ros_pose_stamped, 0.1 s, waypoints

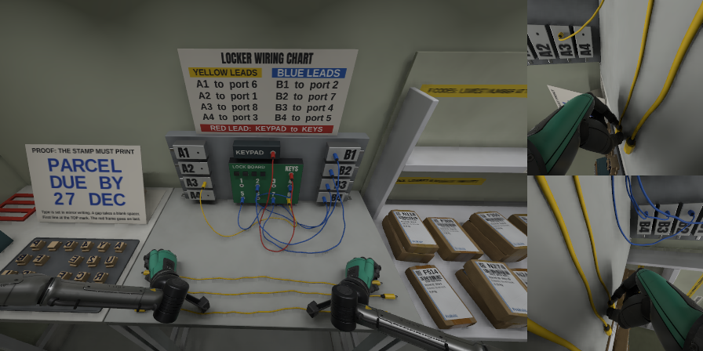R 372 -305 12, 0 -77 -64, 100 -4 6, 1, tips 13 35 125, 16 59 126, 7 44 70, -10 40 62, -21 39 56. L 400 326 11, 7 77 -63, -100 5 -6, 1, tips 13 -35 124, 16 -59 126, 6 -44 71, -10 -41 63, -21 -39 57. Base. Head 0 36. Camera 110 0 609, 78 0 -63, 0 -100 0
right_pose: {position: {x: 0.3724, y: -0.3051, z: 0.0117}, orientation: {x: 0.663, y: 0.618, z: -0.287, w: 0.310}}
right_gripper: {position: 0.0010}
right_thumb: {thumb_x: 0.0133, thumb_y: 0.0353, thumb_z: 0.1247}
right_index: {index_x: 0.0158, index_y: 0.0590, index_z: 0.1256}
right_middle: {middle_x: 0.0066, middle_y: 0.0436, middle_z: 0.0701}
right_ring: {ring_x: -0.0097, ring_y: 0.0402, ring_z: 0.0621}
right_little: {little_x: -0.0211, little_y: 0.0394, little_z: 0.0563}
left_pose: {position: {x: 0.4002, y: 0.3264, z: 0.0115}, orientation: {x: -0.632, y: 0.645, z: 0.276, w: 0.329}}
left_gripper: {position: 0.0012}
left_thumb: {thumb_x: 0.0134, thumb_y: -0.0352, thumb_z: 0.1243}
left_index: {index_x: 0.0157, index_y: -0.0588, index_z: 0.1257}
left_middle: {middle_x: 0.0062, middle_y: -0.0440, middle_z: 0.0710}
left_ring: {ring_x: -0.0096, ring_y: -0.0406, ring_z: 0.0631}
left_little: {little_x: -0.0208, little_y: -0.0395, little_z: 0.0570}
base: {forward: 0.0000, left: 0.0000, turn_left: 0.000}
head: {pan: 0.000, tilt: 0.627}

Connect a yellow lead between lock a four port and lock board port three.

right_pose: {position: {x: 0.3727, y: -0.3050, z: 0.0101}, orientation: {x: 0.663, y: 0.618, z: -0.287, w: 0.309}}
right_gripper: {position: 0.0007}
right_thumb: {thumb_x: 0.0159, thumb_y: 0.0398, thumb_z: 0.1230}
right_index: {index_x: 0.0166, index_y: 0.0536, index_z: 0.1244}
right_middle: {middle_x: 0.0066, middle_y: 0.0435, middle_z: 0.0686}
right_ring: {ring_x: -0.0098, ring_y: 0.0411, ring_z: 0.0614}
right_little: {little_x: -0.0210, little_y: 0.0402, little_z: 0.0551}
left_pose: {position: {x: 0.4001, y: 0.3267, z: 0.0099}, orientation: {x: -0.630, y: 0.649, z: 0.273, w: 0.326}}
left_gripper: {position: 0.0000}
left_thumb: {thumb_x: 0.0152, thumb_y: -0.0421, thumb_z: 0.1226}
left_index: {index_x: 0.0166, index_y: -0.0528, index_z: 0.1241}
left_middle: {middle_x: 0.0062, middle_y: -0.0440, middle_z: 0.0687}
left_ring: {ring_x: -0.0096, ring_y: -0.0406, ring_z: 0.0607}
left_little: {little_x: -0.0209, little_y: -0.0403, little_z: 0.0554}
base: {forward: 0.0002, left: 0.0004, turn_left: 0.000}
head: {pan: 0.018, tilt: 0.627}
